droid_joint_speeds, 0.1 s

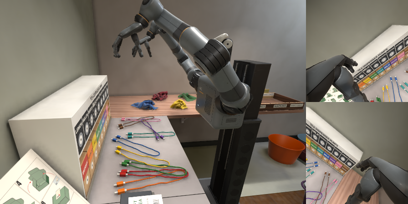R joints 102 106 -53 107 106 -96 31, 463 -347 503, 0 -1 -100, 100 0 0, 96, tips 17 -13 122, 29 106 123, 6 107 125, -18 107 121. L joints 125 54 -70 87 95 -98 60, 553 76 529, 0 0 -100, -100 0 0, 94, tips 17 13 122, 29 -106 123, 6 -90 124, -17 -98 122. Torso joints 554. Base. Camera 537 851 567, -12 -94 -33, -99 13 1

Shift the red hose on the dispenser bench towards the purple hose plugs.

[0.00, 0.01, 0.00, 0.00, 0.01, 0.00, -0.01, 0.00, 0.000, 0.000, 0.000, 0.000, 0.000, 0.000, 0.000, 0.000, 0.000, 0.000, 0.000, 0.000, -0.01, 0.03, 0.01, 0.05, 0.00, 0.00, 0.02, 0.26, 0.000, 0.000, 0.000, 0.000, 0.000, 0.000, 0.000, 0.042, -0.151, -0.002, 0.074, -0.242, 0.000, 0.000, 0.000, 0.00]
